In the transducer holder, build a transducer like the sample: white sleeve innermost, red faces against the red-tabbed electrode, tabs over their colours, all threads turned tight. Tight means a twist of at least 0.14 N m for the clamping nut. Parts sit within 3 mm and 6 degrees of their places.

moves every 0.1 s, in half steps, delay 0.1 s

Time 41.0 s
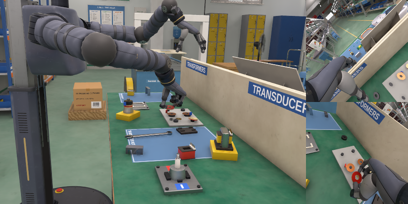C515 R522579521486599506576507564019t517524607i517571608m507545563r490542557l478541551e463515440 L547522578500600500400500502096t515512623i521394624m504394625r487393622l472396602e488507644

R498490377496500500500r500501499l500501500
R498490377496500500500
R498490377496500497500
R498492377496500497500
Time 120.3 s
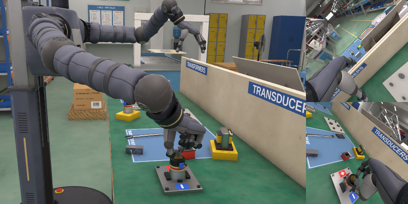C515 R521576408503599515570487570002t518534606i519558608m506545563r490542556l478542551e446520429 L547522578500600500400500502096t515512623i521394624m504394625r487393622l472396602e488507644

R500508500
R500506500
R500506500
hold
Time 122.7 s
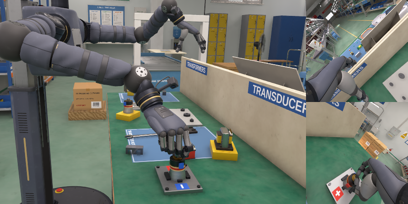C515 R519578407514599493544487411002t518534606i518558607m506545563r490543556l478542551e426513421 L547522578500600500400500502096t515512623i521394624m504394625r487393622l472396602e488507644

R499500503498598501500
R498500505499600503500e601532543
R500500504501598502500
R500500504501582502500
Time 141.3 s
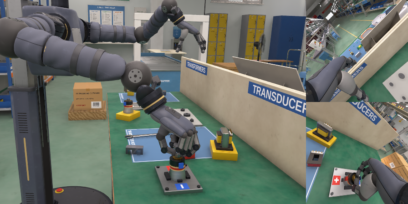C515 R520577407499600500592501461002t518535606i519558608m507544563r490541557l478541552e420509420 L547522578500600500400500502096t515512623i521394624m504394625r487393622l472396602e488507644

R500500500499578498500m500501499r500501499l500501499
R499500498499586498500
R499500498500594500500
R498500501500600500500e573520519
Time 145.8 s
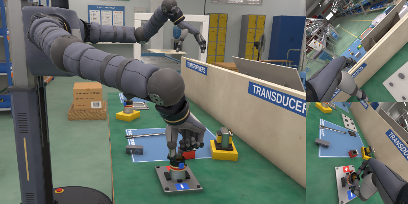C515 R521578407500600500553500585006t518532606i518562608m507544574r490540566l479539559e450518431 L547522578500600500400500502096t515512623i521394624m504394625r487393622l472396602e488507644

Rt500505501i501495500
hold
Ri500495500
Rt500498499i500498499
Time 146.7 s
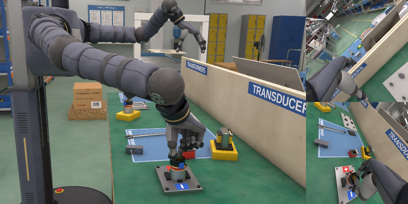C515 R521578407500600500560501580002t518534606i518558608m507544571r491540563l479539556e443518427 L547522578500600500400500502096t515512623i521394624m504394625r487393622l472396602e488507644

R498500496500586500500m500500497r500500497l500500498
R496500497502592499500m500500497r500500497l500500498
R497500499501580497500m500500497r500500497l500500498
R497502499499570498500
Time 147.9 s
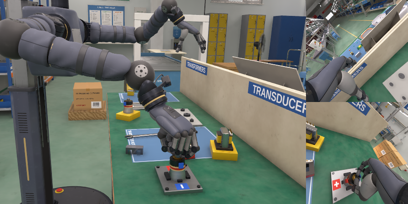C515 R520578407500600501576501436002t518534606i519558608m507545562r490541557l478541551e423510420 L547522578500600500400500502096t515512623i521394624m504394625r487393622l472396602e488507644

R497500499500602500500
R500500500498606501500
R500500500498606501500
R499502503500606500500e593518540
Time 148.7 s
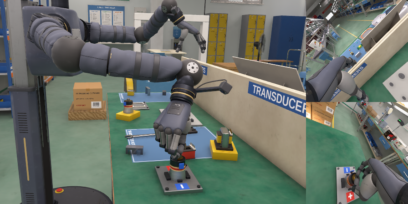C515 R519578408500600500445500417002t518534606i519558608m507545562r490542556l478542551e454519434 L547522578500600500400500502096t515512623i521394624m504394625r487393622l472396602e488507644

hold
hold
Rt501505498i500495497r500501500
R501500497501496502500t500502499i500498499r500501500
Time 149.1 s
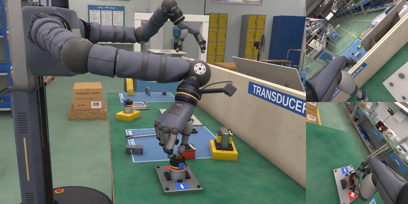C515 R519578408500600499438500422002t518534606i519558608m507545562r490542556l478542551e455520435 L547522578500600500400500502096t515512623i521394624m504394625r487393622l472396602e488507644

R501500497501476502500t500499500i500501500r500499500
R501502497500450500500t500497500i500502500r500499500
R498502496502424499500t500496500i500503500
R498500496502406499500e415474453
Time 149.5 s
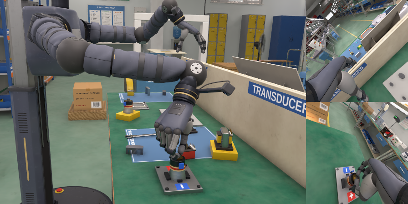C515 R520578407500600500461500408005t518532606i519559608m507545562r490542556l478542551e447518430 L547522578500600500400500502096t515512623i521394624m504394625r487393622l472396602e488507644

R499498498500396500500
R500500500500394500500
R502500499502394499500
R502498499502396499500t500502500i500502500m500499504r500500503l501498502
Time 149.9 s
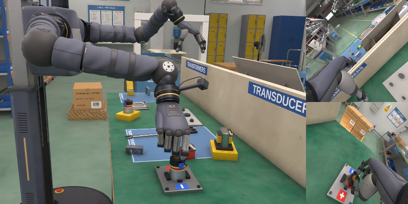C515 R519578407499600500537500407008t518530606i519561608m507545562r490542556l478542551e429513422 L547522578500600500400500502096t515512623i521394624m504394625r487393622l472396602e488507644

R502498499501406497500i499501500m500499506r500499504l500499503
R503498501502416499500m500500506r500497504l500498505
R503498501502424499500m500500506r500499505l500499504
R503500501501432497500m500500506r500500504l500500503
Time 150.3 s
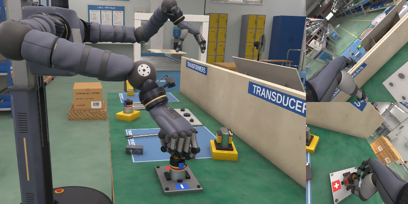C515 R520578407499600500588501452007t518532606i518562608m507544569r490539561l478540555e420509420 L547522578500600500400500502096t515512623i521394624m504394625r487393622l472396602e488507644

R502500499501436497500r500501503l500500502
R502498499500438500500r500500502
R502498499500436500500r500500502l501500501
R501500502500434500500l501499502
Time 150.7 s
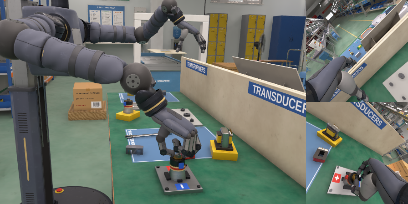C515 R520578407499600500600501499006t518532606i518562608m507544574r490540565l478540558e422510420 L547522578500600500400500502096t515512623i521394624m504394625r487393622l472396602e488507644

R502500504499434498500l500500501
R502498504500424500500l500500501e553520516
R501500502500412500500
R504498503500414500500
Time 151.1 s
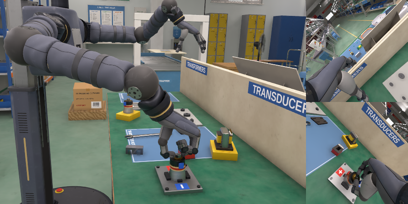C515 R520578407499600500586501552006t518532606i518562608m507544574r490540566l479539559e434515424 L547522578500600500400500502096t515512623i521394624m504394625r487393622l472396602e488507644

R502502504500428500500
R499500503500452500500
R498498501500478500500
R497498499
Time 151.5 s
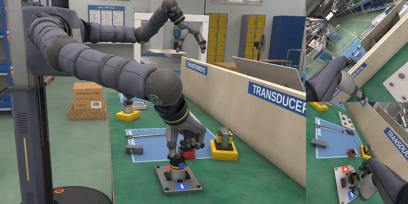C515 R521578408500600501554499584006t518532606i518562608m507544574r490540566l479539560e450518431 L547523578500600500400500502096t515512623i521394624m504394625r487393622l472396602e488507644

hold
hold
hold
R500500500
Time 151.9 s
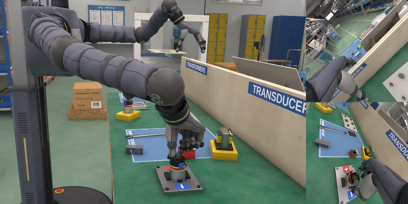C515 R521578407500600500553499585006t518532606i518562608m507544574r490540566l479539560e450518431 L547522578500600500400500502096t515512623i521394624m504394625r487393622l472396602e488507644

Rt500505501i501495500
hold
Rt500504500i500494500
Rt500499499i500498499
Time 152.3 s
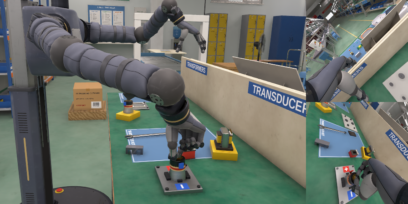C515 R521578407500600500553500585002t518535607i518559609m507544574r490540566l479539560e450518431 L547522578500600500400500502096t515512623i521394624m504394625r487393622l472396602e488507644

Rt500502497i500496497m500500498r500500498l500500498
Rt501506496i502493495m500500497r500500497
R499500498498514501500m500500497l501500497
R499500498498536501500t501508497i502492496m500500497r500500497
R498500496500562500500i501492496m500500497r500500497l501501498e411482458
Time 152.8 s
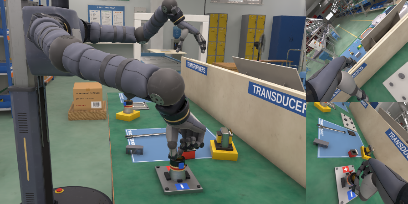C515 R521578407499600499560501580002t518534606i519558608m507544571r491540563l479539557e443518428 L547522578500600500400500502096t515512623i521394624m504394625r487393622l472396602e488507644

R496500497500584500500m500500497r500500497l500500498
R496502497502590499500m500500497r500500497l500500498
R497502499501580497500
R497502499499572498500m500500497r499501497l500501498
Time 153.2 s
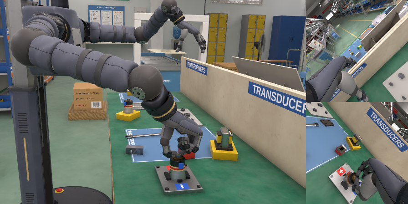C515 R520578407499600500595501532001t518535606i519558608m507544567r491540560l479540554e425512421 L547522578500600500400500502096t515512623i521394624m504394625r487393622l472396602e488507644

R497502499500566500500
R499502498502564499500
R499502498502562499500m500501498r500501499l500501498
R497502499500562500500
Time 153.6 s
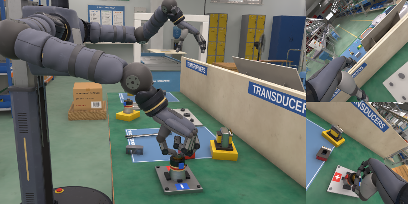C515 R520578407500600500599500483001t518535606i519558608m507544564r490541557l478541552e420509420 L547522578500600500400500502096t515512623i521394624m504394625r487393622l472396602e488507644

R497502499500568500500
R499502498500574500500r500501499
R499502498500580500500
R499502498500592500500e550514510
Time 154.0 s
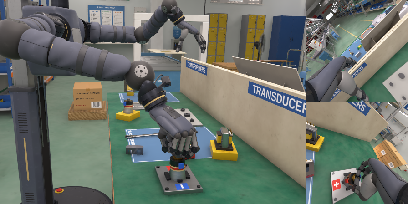C515 R520578407500600501577500436002t518535606i519558608m507545563r490542556l478542551e423511420 L547522578500600500400500502096t515512623i521394624m504394625r487393622l472396602e488507644

R499502498500602500500
R499502498498606501500
R500502500499606503500
R500502500501606502500
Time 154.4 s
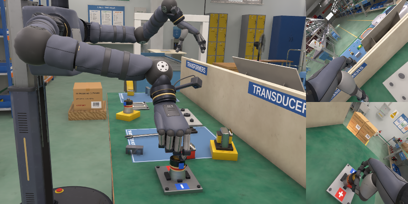C515 R519578407501600500511500401002t517534606i519558608m507545563r490542556l478542551e439516425 L547522578500600500400500502096t515512623i521394624m504394625r487393622l472396602e488507644

R499502503500602500500e591518546
R499502503501584502500
R500502500501562502500
R500502500500534500500
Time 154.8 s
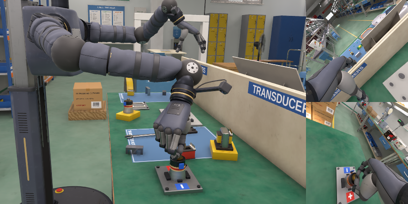C515 R519578407500600500445500416002t517534606i519558608m507545563r490542556l478542551e454519434 L547522578500600500400500502096t515512623i521394624m504394625r487393622l472396602e488507644

hold
hold
Rt501505498i500495497r500501500
R500502500503494501500t500502499i500498499r500501500
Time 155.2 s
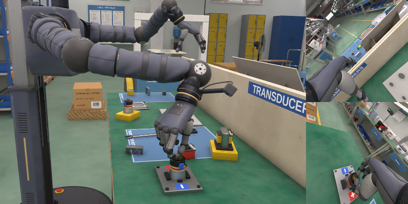C515 R519578408500600499437500422002t517534606i519558608m507545563r490542556l478542551e456519435 L547522578500600500400500502096t515512623i521394624m504394625r487393622l472396602e488507644

R499502498501476502500t500499500i500501500r500499500
R498502496500456500500t500498500i500503500r500499500
R498502496500432500500t500496501i500504500
R500502496500414500500
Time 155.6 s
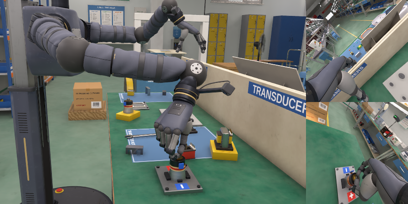C515 R519578407500600500458500409005t517532606i519560608m507545563r490542556l478542551e448518430 L547522578500600500400500502096t515512623i521394624m504394625r487393622l472396602e488507644

R501500497502406499500t500499500
R499500498502404499500t500500499e421472464
R499500498500404500500
R502500499500404500500
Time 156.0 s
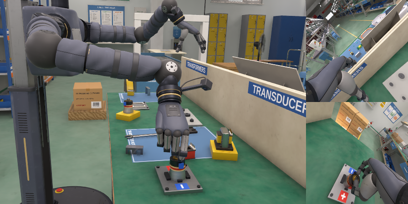C515 R519578407500600500528500404008t517530606i519562608m507545563r490542556l478542551e431513422 L547522578500600500400500502096t515512623i521394624m504394625r487393622l472396602e488507644

R503500501502404499500
R503498501502406499500
R502496499501416497500t500501500m500500501
R502498499501426497500i500501500m500499505r500500503l500499504
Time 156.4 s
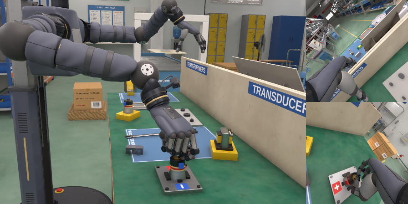C515 R520578407499600500584501445008t517530606i519562608m507545563r490542556l478542551e421509420 L547522578500600500400500502096t515512623i521394624m504394625r487393622l472396602e488507644

R503498501502434499500m500499506r500499503l500499503
R503498501502442499500i499500500m500500506r500499507l501498506
R503498501499450498500m500500506l500499503
R500500500499470498500l500500503
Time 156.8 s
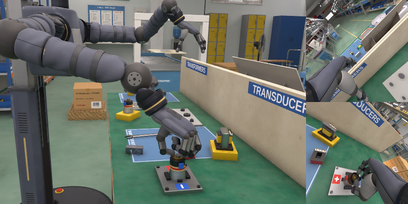C515 R520578407499600500599501490007t517531606i518562608m507544570r490541562l479540556e421510420 L547522578500600500400500502096t515512623i521394624m504394625r487393622l472396602e488507644

R500500500r500500502l500500502
Rm499500502r500500502
hold
Rl501500501
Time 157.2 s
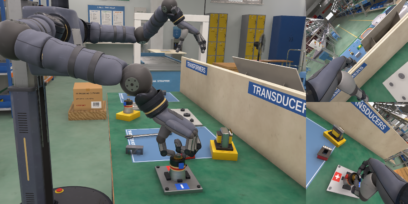C515 R520578407500600500600500498007t517531606i518562608m506544574r490541565l479539559e421510420 L547522578500600500400500502096t515512623i521394624m504394625r487393622l472396602e488507644

hold
Rt500505501i501494500
hold
Rt500504500i501494499
Rt500499499i500499499
Rt501502497i501496497m500500499r500500499l500500499
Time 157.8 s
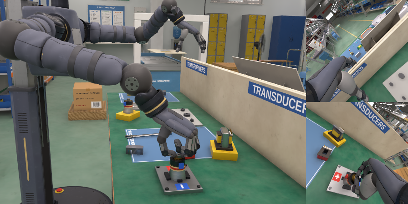C515 R520578407500600500600500498003t517533607i519558608m506544574r490541566l479539559e421510420 L547522578500600500400500502096t515512623i521394624m504394625r487393622l472396602e488507644

Rt501505496i501493496m500500497r500500497l500500497
R498500501500506500500t501507496i501493496
R498500501500524500500t501508497i501492497m500500497r500500497l501500498
R498500501500544500500m500500497r500500497l501501498
R498500501500556500500m500500497l500500498
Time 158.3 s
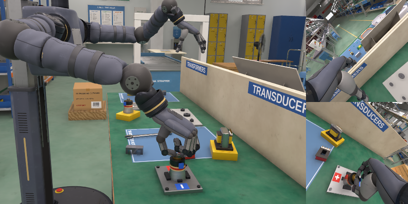C515 R520578407500600500599500485002t518534606i518557608m506544570r490541562l479540556e420509420 L547522578500600500400500502096t515512623i521394624m504394625r487393622l472396602e488507644

R498502501500562500500m500500497r500500497l500500498
R498502501500566500500
R498502501500578500500i502492495m500500497r499501497l500501498
R498502501500590500500e542510508
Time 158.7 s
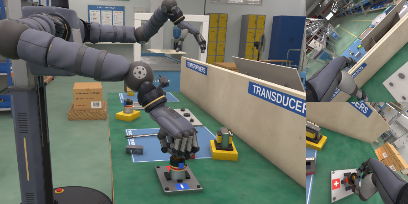C515 R520578407500600500581500441002t517534606i518557608m506544567r491540559l479540554e422510420 L547522578500600500400500502096t515512623i521394624m504394625r487393622l472396602e488507644

R498502501500596500500m500500497l500501498
R501500502500598500500
R501502502501596502500m500501498r500501499l500501499
R499502503501596502500
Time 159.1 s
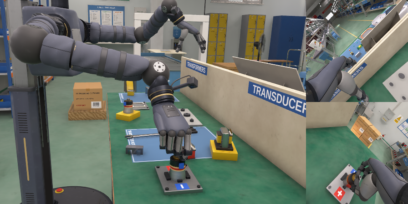C515 R519578407501600500521500402002t517534606i519557608m506544564r490541557l478541551e436514424 L547522578500600500400500502096t515512623i521394624m504394625r487393622l472396602e488507644

R499502503501596502500
R501502502501592502500e581514544
R499502503501576502500
R499502503501556502500
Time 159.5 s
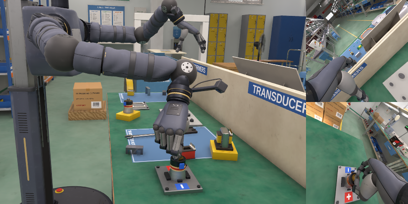C515 R519578407501600500454500411002t517534606i519557608m506545563r490542556l478542551e452518432 L547522578500600500400500502096t515512623i521394624m504394625r487393622l472396602e488507644

R499502503501530502500
hold
hold
Rt502507497i501493496r500501499
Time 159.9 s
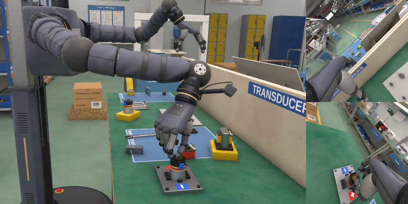C515 R519578408500600499438500422002t517534606i519557608m506545563r490542556l478542551e455519435 L547522578500600500400500502096t515512623i521394624m504394625r487393622l472396602e488507644

R502502499t501503498i500496498r500501500
R502502499500496500500t500499500i499500500r500499500
R501502497500478500500t500498500i500502500r500499500
R498502496500456500500t500496501i500503500
R498502496502432499500i500503500
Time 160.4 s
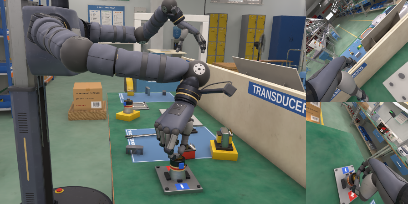C515 R519578408500600499448500415004t517532606i519558608m506545563r490542556l478542551e451518432 L547522578500600500400500502096t515512623i521394624m504394625r487393622l472396602e488507644

R499500498502414499500t500498500i500502500
R499498498500406500500
R501500497500406500500
R502500499500406500500
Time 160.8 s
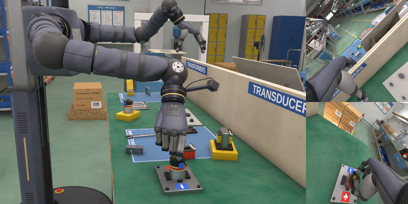C515 R519578407500600500510500401008t517530606i519561608m506545563r490542556l478542551e435515424 L547522578500600500400500502096t515512623i521394624m504394625r487393622l472396602e488507644

R503500501500404500500
R502500499502404499500t500502500i499502500m500499504r500499502l501498502
R502500499502408499500m500499506r500499506l500499502
R502498499502418499500m500500506l500498505
